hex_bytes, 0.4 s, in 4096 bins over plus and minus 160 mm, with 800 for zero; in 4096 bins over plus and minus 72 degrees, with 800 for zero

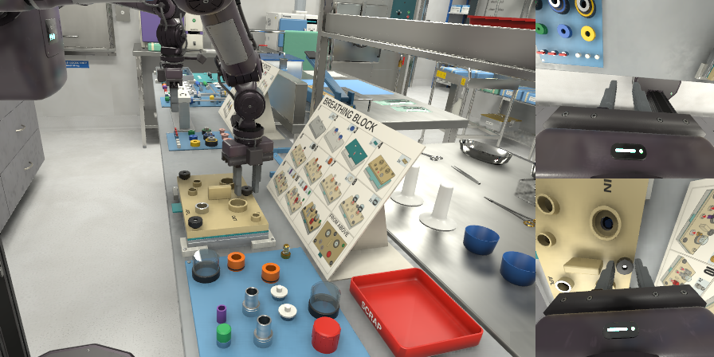R -28 402 849, 0 100 0, 89 0 46, 35. L -272 300 1197, 0 100 0, 28 0 -96, 27. Base. Camera 1321, 2 40 92, 100 -6 0

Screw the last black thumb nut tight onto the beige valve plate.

7FC7FE8097FF8027D6FFF800800800800800800C19800800800
